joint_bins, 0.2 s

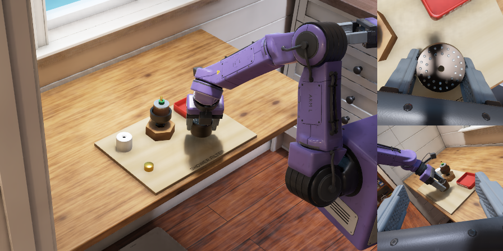R joints 151 77 47 128 -2 -29 141, 446 -104 289, 35 93 -10, 89 -36 -26, 94. L joints 161 -11 -16 120 67 -42 112, 505 268 61, 37 -18 -91, -44 -90 0, 58. Torso joints 625. Base. Camera -666 1014 1095, 69 -41 -60, -48 -88 5

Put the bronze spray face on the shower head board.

129 128 128 128 127 128 129 255 124 132 130 130 130 136 119 134 128 128 128 128
